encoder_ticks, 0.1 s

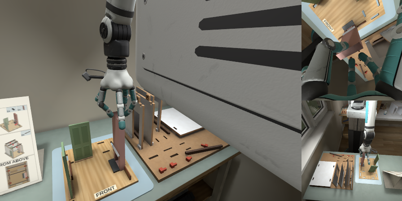R joints -16 44 112 0 23 99, 516 132 239, 0 0 -100, 12 -99 0, 34, tips 0 -25 146, 113 -36 129, 15 20 147, -15 20 146, -113 -37 129. Torso joints 934. Base. Camera 58 258 469, 82 -45 -36, -46 -89 5
1867,2551,3324,2049,2314,3172,34,0,-25,146,113,-36,129,15,20,147,-15,20,146,-113,-37,129,934,0,0,2048

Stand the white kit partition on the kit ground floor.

1893,2539,3287,2049,2364,2997,34,0,-25,147,113,-36,129,15,21,146,-15,20,146,-113,-36,129,934,0,0,2048
